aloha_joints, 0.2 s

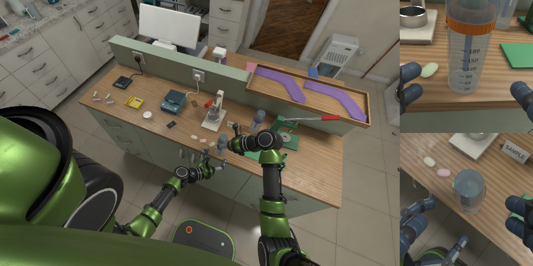R joints -18 5 106 49 -93 66, 519 40 229, 45 36 -82, 63 -77 1, 77, tips 0 -47 145, 12 46 147, -12 47 146. L joints -7 -18 86 89 -44 0, 494 87 82, 91 -17 -38, -18 -98 0, 87, tips 0 53 145, 12 -52 146, -12 -51 146. Torso joints 817. Base. Camera 96 25 948, 50 19 -85, 35 -94 0
[-0.119, -0.310, 1.494, 1.551, -0.759, -0.003, 0.69, 0.000, 0.053, 0.145, 0.012, -0.052, 0.146, -0.012, -0.051, 0.146, -0.318, 0.084, 1.845, 0.852, -1.624, 1.156, 0.61, 0.000, -0.047, 0.145, 0.012, 0.046, 0.147, -0.012, 0.047, 0.146, 0.817, 0.000, 0.000, 0.000]

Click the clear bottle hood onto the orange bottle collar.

[-0.106, -0.413, 1.704, 1.335, -0.797, 0.288, 0.70, 0.000, 0.053, 0.145, 0.012, -0.051, 0.146, -0.012, -0.052, 0.146, -0.306, 0.060, 1.910, 0.859, -1.663, 1.183, 0.61, 0.000, -0.047, 0.145, 0.012, 0.047, 0.147, -0.012, 0.047, 0.146, 0.817, 0.000, 0.000, 0.000]
